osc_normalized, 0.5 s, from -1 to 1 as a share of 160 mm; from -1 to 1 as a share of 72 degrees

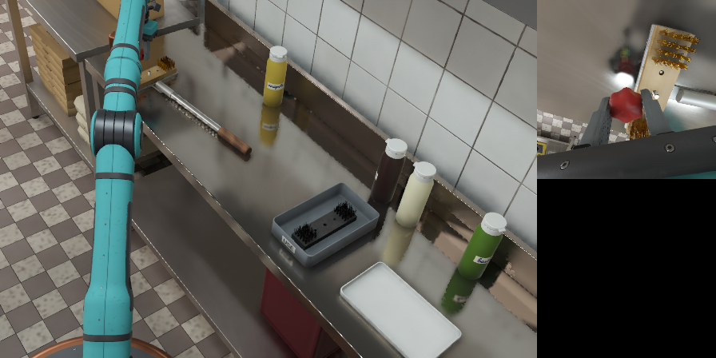R 369 949 77, 0 0 -100, 76 -65 0, 36. Camera 39 -733 1210, 32 64 -70, 93 -36 10

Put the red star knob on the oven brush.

[0.055, -0.142, -0.045, -0.006, 0.000, 0.037, 0.52]
